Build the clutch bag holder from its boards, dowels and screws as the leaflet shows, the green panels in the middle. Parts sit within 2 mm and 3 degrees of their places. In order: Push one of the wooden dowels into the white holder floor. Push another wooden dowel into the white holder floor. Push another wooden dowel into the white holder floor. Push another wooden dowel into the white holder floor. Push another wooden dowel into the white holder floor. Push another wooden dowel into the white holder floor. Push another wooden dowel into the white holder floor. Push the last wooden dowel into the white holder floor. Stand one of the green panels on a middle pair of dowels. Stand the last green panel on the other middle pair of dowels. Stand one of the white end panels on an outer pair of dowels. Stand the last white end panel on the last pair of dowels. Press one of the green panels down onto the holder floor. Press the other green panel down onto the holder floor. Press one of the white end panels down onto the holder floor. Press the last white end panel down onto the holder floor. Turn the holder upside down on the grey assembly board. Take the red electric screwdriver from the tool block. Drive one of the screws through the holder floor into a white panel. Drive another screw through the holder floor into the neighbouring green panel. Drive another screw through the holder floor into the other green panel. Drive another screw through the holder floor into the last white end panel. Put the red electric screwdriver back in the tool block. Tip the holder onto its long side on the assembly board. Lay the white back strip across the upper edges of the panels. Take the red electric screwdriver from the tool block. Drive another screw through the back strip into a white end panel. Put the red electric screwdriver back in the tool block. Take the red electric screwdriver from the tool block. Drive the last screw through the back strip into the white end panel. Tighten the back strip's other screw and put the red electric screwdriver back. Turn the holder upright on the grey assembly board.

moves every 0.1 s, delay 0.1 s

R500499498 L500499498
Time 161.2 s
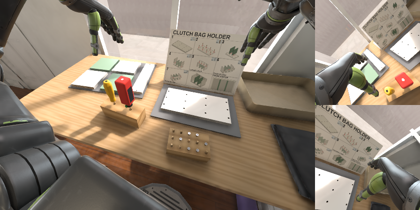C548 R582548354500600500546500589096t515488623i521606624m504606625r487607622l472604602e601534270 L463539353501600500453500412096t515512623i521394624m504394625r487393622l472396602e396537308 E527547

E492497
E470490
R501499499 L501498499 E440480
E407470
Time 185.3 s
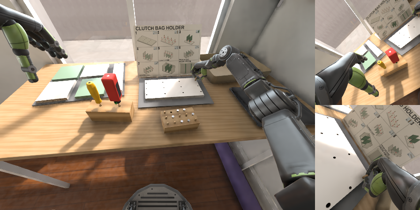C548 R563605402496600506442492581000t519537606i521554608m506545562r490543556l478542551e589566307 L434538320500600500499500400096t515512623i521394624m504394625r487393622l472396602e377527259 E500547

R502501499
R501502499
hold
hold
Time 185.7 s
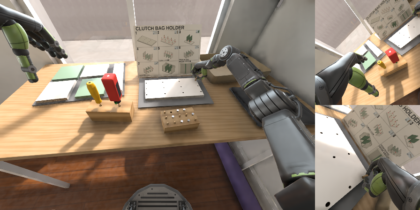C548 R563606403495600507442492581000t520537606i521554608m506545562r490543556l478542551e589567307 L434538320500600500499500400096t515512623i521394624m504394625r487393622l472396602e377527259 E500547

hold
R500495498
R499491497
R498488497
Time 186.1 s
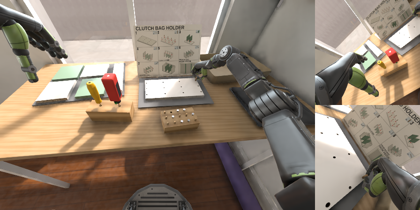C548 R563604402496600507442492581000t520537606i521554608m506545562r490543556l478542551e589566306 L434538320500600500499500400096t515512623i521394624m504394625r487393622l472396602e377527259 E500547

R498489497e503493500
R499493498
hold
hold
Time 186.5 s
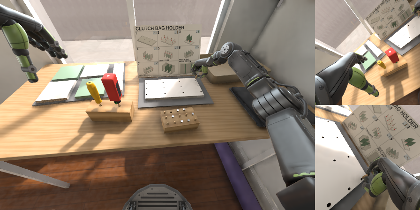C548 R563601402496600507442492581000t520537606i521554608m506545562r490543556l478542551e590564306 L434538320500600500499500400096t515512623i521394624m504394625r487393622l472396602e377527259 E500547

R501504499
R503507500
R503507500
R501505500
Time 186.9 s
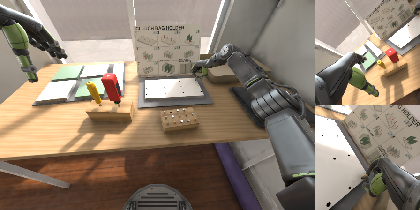C548 R563604402495600506442492581000t520537606i521554608m506545562r490543556l478542551e590565306 L434538320500600500499500400096t515512623i521394624m504394625r487393622l472396602e377527259 E500547

R500504501
R500503501
hold
hold
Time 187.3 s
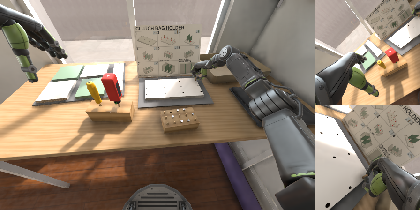C548 R563606403495600507442492581000t520537606i521554608m506545562r490543556l478542551e589566307 L434538320500600500499500400096t515512623i521394624m504394625r487393622l472396602e377527259 E500547

hold
R500503498t501514492i501487491m500499502r500500501l501499501
R500506498t503522486i503480485
R501509498t503525483i504477482m500500501
R501513498m500501499r500501499
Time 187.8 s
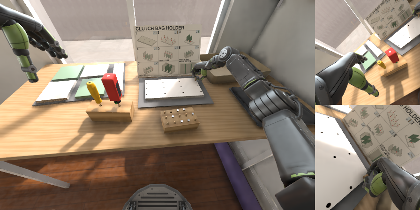C548 R563606403495600507442492581000t519537606i519554607m506544564r490542557l478541552e589566307 L434538320500600500499500400096t515512623i521394624m504394625r487393622l472396602e377527260 E500547

R501516499l500501499
R501519499
R501518499t503524482
hold
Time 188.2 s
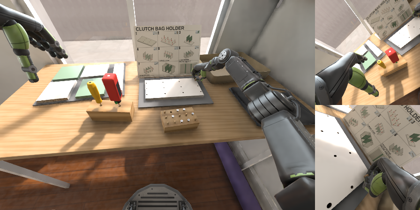C547 R563608403495600508443490581000t519537605i519554607m506545563r490543556l478542551e589568308 L434538320500600500499500400096t515512623i521394624m504394625r487393622l472396602e378527260 E500547

hold
R501509499t502521487i505480486
R501502499t501515492i503485491
R501500499t500505497i501494497
R501497499t500499500i500501500
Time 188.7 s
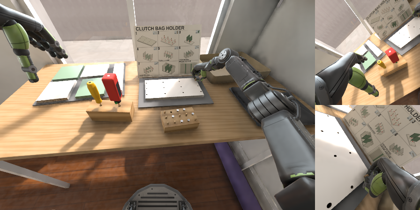C548 R563608402495600507442492581000t519537606i519554608m506545563r490543556l478542551e589567307 L434538320500600500499500400096t515512623i521394624m504394625r487393622l472396602e378527260 E500547

R501489499t500496501i500503500
R500479498t500494501i499505500
R498473495t500494500i499508500m500499505r500498503l500498504
R494474490500499500500t499498500i499506500m500498507r500497504l500499503
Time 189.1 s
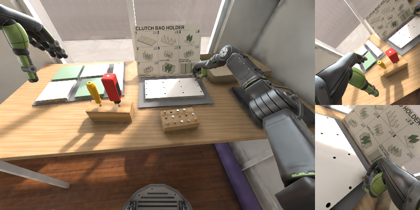C548 R563604402495600506442492581003t518533606i519557607m506545563r490543556l478542551e589565306 L434538320500600500499500400096t515512623i521394624m504394625r487393622l472396602e377527259 E500547

R485479479m500498508r500499504l501498505
R477484468500499500500m500500506r500499507l500500503e528502485
R472490460m500500502l500500503
R470493457500498501500t500499500m500500502l500500502
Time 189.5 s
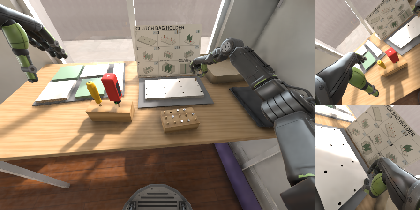C548 R555594392496600507441492581007t517531606i518563608m506543572r490540563l478540556e601565300 L434538320500600500499500400096t515512623i521394624m504394625r487393622l472396602e377527259 E500547

R469496457m500500502
R469497458499498500500r500500501l501500501
R468498458l501500501
R468499458
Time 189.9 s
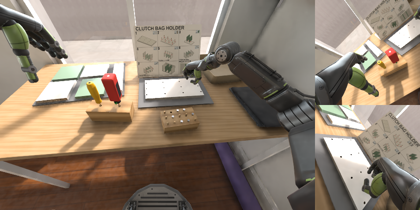C548 R541593373496600507439492579008t517531606i518563608m506543574r490540566l478540558e607567296 L434538320500600500499500400096t515512623i521394624m504394625r487393622l472396602e377527259 E500547

R469500458499499501500l500499501
R469499458499498501500
R470500458499498500500e499499501
R469501458500498500500
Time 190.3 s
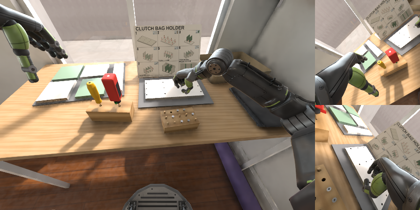C548 R529593358495600506438492578008t517531606i518563608m506543574r490540566l478539559e608569295 L434538320500600500499500400096t515512623i521394624m504394625r487393622l472396602e377527260 E500547

R469500458
R470500459499498500500
R475500466
R482500474500499500500
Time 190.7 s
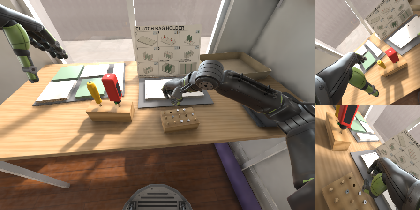C548 R514594338495600506436492577008t517531606i518563608m506543574r490540566l478539559e603570298 L434539320500600500499500400096t515512623i521394624m504394625r487393622l472396602e377527260 E500547

R491500485500499500500
hold
hold
R501499500
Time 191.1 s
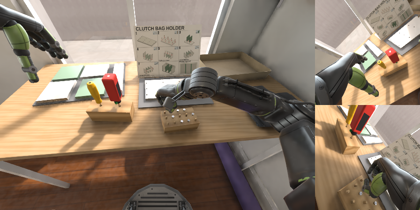C548 R511594332495600506436492576008t517531606i518563608m506543574r490540566l478539559e602570299 L434539320500600500499500400096t515512623i521394624m504394625r487393622l472396602e378527260 E500547

hold
hold
R501509501
R501519502
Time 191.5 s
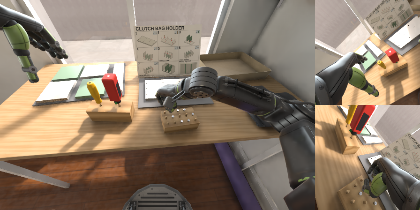C548 R511595333495600506436492576008t517531606i518563608m506543574r490540566l478539559e602571299 L434539320500600500499500400096t515512623i521394624m504394625r487393622l472396602e378527260 E500547

R501523502
R501520501
R501512499
hold
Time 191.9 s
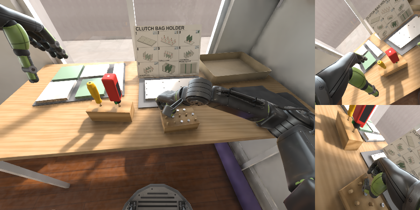C548 R510604334495600506436492576007t518531606i518563608m506543574r490540566l478539559e602575297 L434539320500600500499500400096t515512623i521394624m504394625r487393622l472396602e377527260 E500547

hold
hold
hold
hold
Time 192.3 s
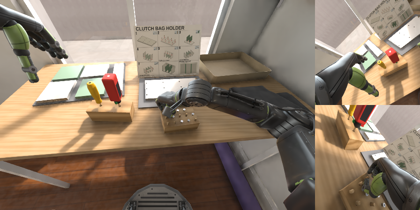C548 R510604334495600506436493576007t518531606i518563608m506543574r490540566l478539559e602576297 L434539320500600500499500400096t515512623i521394624m504394625r487393622l472396602e378527260 E500547

R502499500
hold
Rt499500501
hold
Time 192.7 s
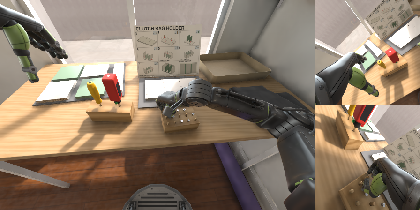C548 R511604334495600506436492576007t518531606i518563608m506543574r490540566l478539559e603575297 L434539320500600500499500400096t515512623i521394624m504394625r487393622l472396602e378527260 E500547

hold
hold
Rt498499500
Rt499504499i501495500
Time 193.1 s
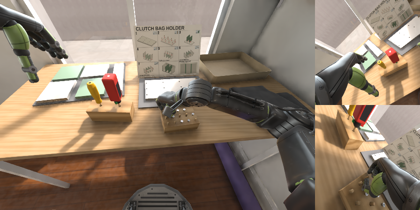C548 R511604334495600506436492576007t518532607i518563608m506543574r490540566l478539559e603575297 L434539320500600500499500400096t515512623i521394624m504394625r487393622l472396602e378527260 E500547

hold
Rt500504500i501495500
R501499499i500495500
R501499499t500497500i500495500
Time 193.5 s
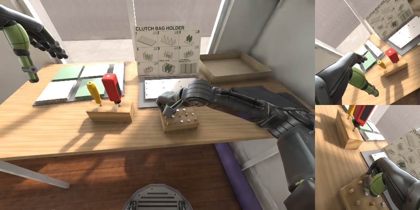C548 R511604334495600506436492576000t517535606i519558608m506543574r490540566l478539559e603575297 L434539320500600500499500400096t515512623i521394624m504394625r487393622l472396602e377527260 E500547

Ri500495500
Rt500501499i500499499
Rt501505498i501498498m500500497r500500497l501500498
Rt501507497i501498497
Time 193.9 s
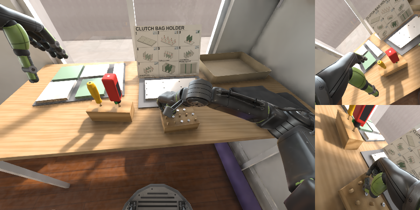C548 R511604334495600506436492576000t518535606i519554607m506543574r490540566l479539559e603576297 L434539320500600500499500400096t515512623i521394624m504394625r487393622l472396602e378527260 E500547

Rt500502499i500499499m500500497r500500497l501501497
R500494499t500503499i500498499m500500497r500500497
R500483499m500500497r500500497l500500498
R499473502m500500497r500500497l500500498
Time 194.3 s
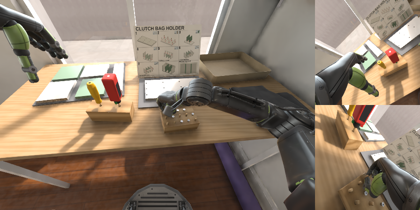C548 R511602334495600506436492576000t518536606i519555607m507543570r490540562l479540556e603575297 L434539320500600500499500400096t515512623i521394624m504394625r487393622l472396602e377527260 E500547

R497469509e493481510
R493470519500501500500i500497499m500500497r500501498l500501498e488480513
R487476533500502500500
R483484545500502500500
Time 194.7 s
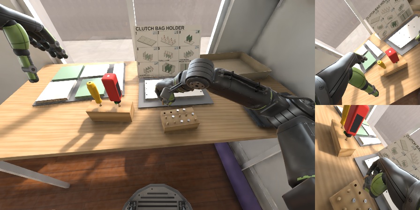C548 R507589343495600506437493577000t518536606i519555607m507544566r490541559l478541553e596566303 L434538320500600500499500400096t515512623i521394624m504394625r487393622l472396602e377527260 E500547

R481491550500502500500t501504499i501497499m500501499r500501499
R481496550501502501500i501496498
R481500550501502501500t501505498i501495498m500501498r500501498l500501499
R481504550501502500500t501506497i501494497
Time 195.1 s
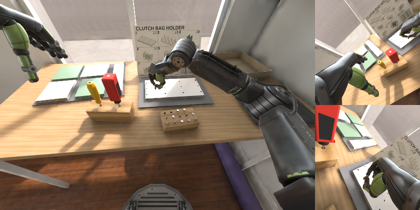C548 R499586365495600505439493579000t518536606i519554608m507545564r490542558l478541553e582564310 L434538320500600500499500400096t515512623i521394624m504394625r487393622l472396602e378527259 E500547

R481509550r499501498l500501499
R482512549502502500500t501507496i501493496l500500499
R483515546m500500499r500501499
R485518540501502501500t500508496
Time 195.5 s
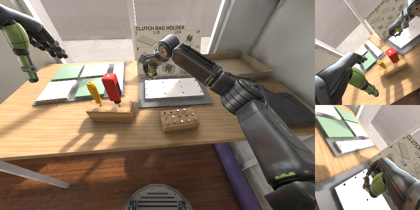C548 R491591384496600505440493580000t518536606i519554607m507545563r490542556l478542551e567562313 L434538320500600500499500400096t515512623i521394624m504394625r487393622l472396602e378527259 E500547

R489520530501502500500
R493518519502502500500e472497498
R497510509e487497499
hold
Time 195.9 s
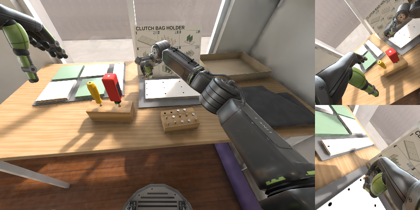C548 R487599396495600506442493581000t517536606i519554607m507545563r490543556l478542551e549560313 L434538320500600500499500400096t515512623i521394624m504394625r487393622l472396602e378527259 E500547

Rt501507497i501494497
Rt501504498i501496498
R501501499t501503499i501497499m500500501
R501507497m500500502r500500501l501500501
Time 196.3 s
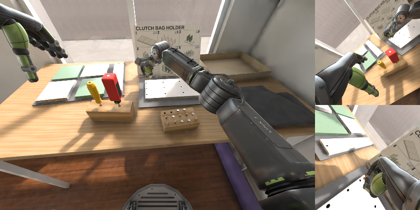C548 R487599396495600506442492581000t517536606i519554608m507545563r490543556l478542551e549560313 L434538320500600500499500400096t515512623i521394624m504394625r487393622l472396602e378527259 E500547

R501512496e505503500
R501511497e504499500
R502508499e501499500
R501506500e497499500
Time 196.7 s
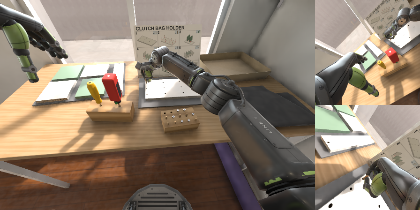C548 R487604395495600506442492581000t518536606i519554608m507545564r490543557l479542552e551561313 L434538320500600500499500400096t515512623i521394624m504394625r487393622l472396602e378527259 E500547

R501503500
R501502499i500496498r500500501
Rt501505498i500495497r499500500
Rt501506498m500500499
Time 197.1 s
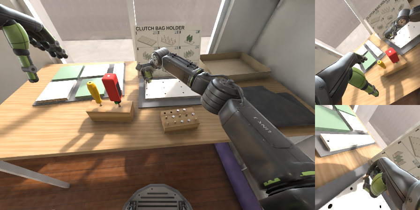C548 R487605396495600507443492581000t518536606i519554608m507545564r490543558l479542552e551561313 L434538320500600500499500400096t515512623i521394624m504394625r487393622l472396602e378527260 E500547

Rt501507497i501494497r500500499l500500499
R500501499i501493496m500500499
R500499499t501508496r500501499
R500497499t501508497
R501496500t501506498i501495498m500500499e497495501
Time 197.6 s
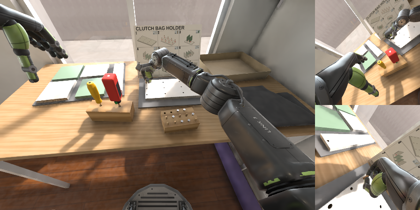C548 R487605396495600506442492581000t518536606i519554607m507545563r490543557l478542551e550561313 L434538320500600500499500400096t515512623i521394624m504394625r487393622l472396602e378527259 E500547

R501498501t501503499i501497499e496493500
R502501501m500500501r500499501l500500501e496498500
R501502500
Rm500500502
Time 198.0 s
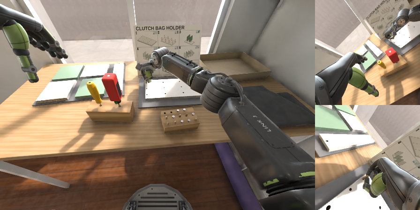C548 R487605396495600506442492581000t518536607i519554608m507545563r490543557l478542552e550559313 L434538320500600500499500400096t515512623i521394624m504394625r487393622l472396602e378527259 E500547

hold
Ri500497498
hold
R501499498l501499501
R502497498
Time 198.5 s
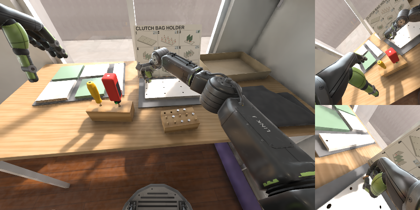C548 R487605396495600506442492581000t518535606i519554608m507545565r490542557l478542552e549559313 L434538320500600500499500400096t515512623i521394624m504394625r487393622l472396602e378527259 E500547

R502496499
R502498499
R502500499
hold
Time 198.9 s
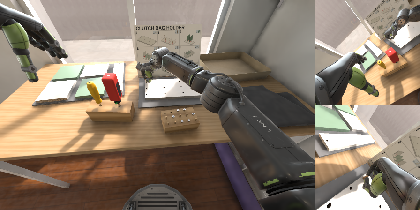C548 R487605396495600506442492581000t518535607i519554608m507545565r490542558l478541553e550559313 L434538320500600500499500400096t515512623i521394624m504394625r487393622l472396602e378527259 E500547

hold
R502500498
R501501497t500507497i501494497m500500501r500500501
R501503496t501511494i502490494
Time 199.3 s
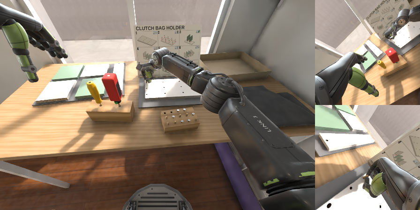C548 R487605396495600506442492581000t518536606i519554608m507545565r490542558l478541553e550560313 L434538320500600500499500400096t515512623i521394624m504394625r487393622l472396602e378527259 E500547

R501507496t502514492i503486491m500500499r500500499l500501499
R501512497t502517490i503484489
R501515498t502519489i503482487m500500498r500501498
R501517498t503521487i504480485l500500499
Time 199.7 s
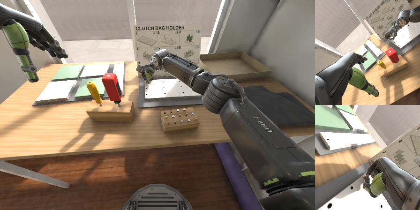C548 R487607396495600507443491581000t518537606i519555607m507545564r490542557l478542552e551561314 L434538320500600500499500400096t515512623i521394624m504394625r487393622l472396602e378527260 E500547

R501517498t504523485i505478483
Rt503524483i505477482
R501514498i505477483
Rt504524484
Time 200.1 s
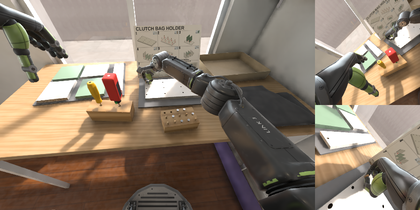C548 R487608396494600507443491581000t517537605i519555607m507545563r490543556l478541551e551562314 L434538320500600500499500400096t515512623i521394624m504394625r487393622l472396602e378527260 E500547

R501512498t504522485i505478484m500500499
R501507498t503518489i504481488r500500499
R501502498t502513493i503487492
R500499498t501504498i501495498
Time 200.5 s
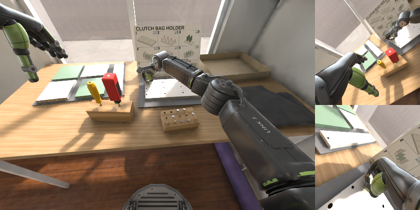C548 R487608396495600507443492581000t517537605i519555608m507545562r490543556l478541551e551561314 L434538320500600500499500400096t515512623i521394624m504394625r487393622l472396602e378527260 E500547

R500497498t500499500i500501500m500500501r500500501
R500487498t500496501i500503500
R501477498t500495501i499505500
R504472494t500494500i499507500m500499505r500499502l501499504
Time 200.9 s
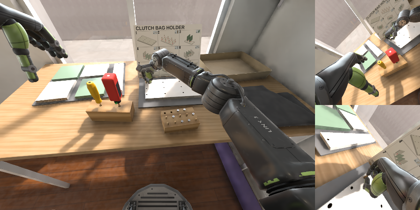C548 R487605395495600506442492581001t517535606i519557608m507545563r490543557l478541551e551560313 L434538320500600500499500400096t515512623i521394624m504394625r487393622l472396602e378527259 E500547

R509474488500499500500t500497500m500500506r500497504l500499503
R518479477m500500506r500498506l501498506e540488501
R525485466500499500500m499500506
R530491459500498500500r500500502l501499504
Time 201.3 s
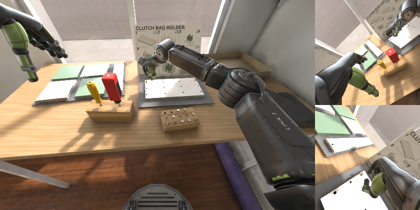C548 R494594386496600507441492581008t517531606i518563608m507544571r490540563l479539557e569554313 L434538320501600500499500400096t515512623i521394624m504394625r487393622l472396602e378527259 E500547

R532493456m500500503r500500502
R532496454499498500500r500500502
R532497454m500500501r500500502l500500501
R533499454499498500500r500500502e545499480
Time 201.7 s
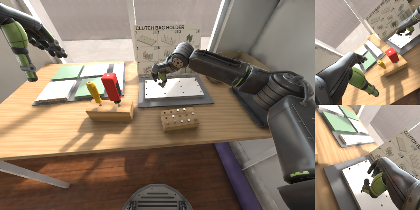C548 R505592369496600508440491579008t517531606i518563608m506544574r490540565l479539559e586554309 L434538320501600500499500400096t515512623i521394624m504394625r487393622l472396602e378527259 E500547

R533499454e544498476
R533500454499498500500e541499474
R533501455e539501471
R532500455498498500500e537501468
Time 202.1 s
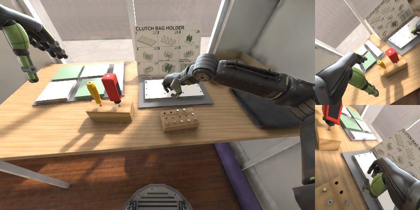C548 R521593347495600508438491578008t517531606i518563608m506544574r490540566l479539560e610554295 L434538320500600500499500400096t515512623i521394624m504394625r487393622l472396602e377527259 E500547

R532501455e535500466
R528501461499498500500
R522501469
R513500482
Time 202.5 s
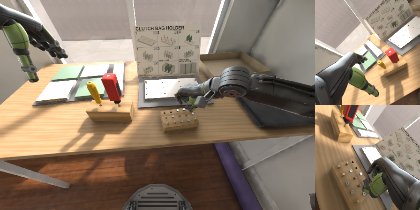C548 R533594331495600507436491576008t517531606i518563608m506544574r490540566l479539560e623554281 L434538320500600500499500400096t515512623i521394624m504394625r487393622l472396602e377527260 E500547

R505500493499499500500
R500500499
hold
hold
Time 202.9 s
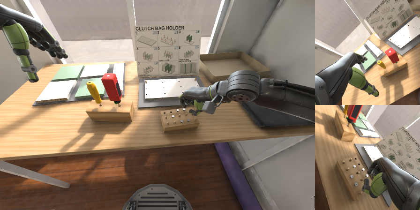C548 R534594329495600506435492576008t517531606i518563608m506544574r490540566l479539560e624554279 L434538320500600500499500400096t515512623i521394624m504394625r487393622l472396602e377527260 E500547

hold
R501509501
R501518503
R501522502
